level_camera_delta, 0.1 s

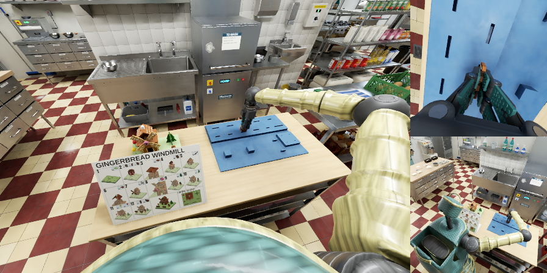R 270 646 741, 0 100 0, 23 0 -97, 7. Base. Head -8 45. Camera 1568, 0 71 70, 100 0 0

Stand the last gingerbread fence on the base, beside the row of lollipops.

R501494501500500500493 E500500
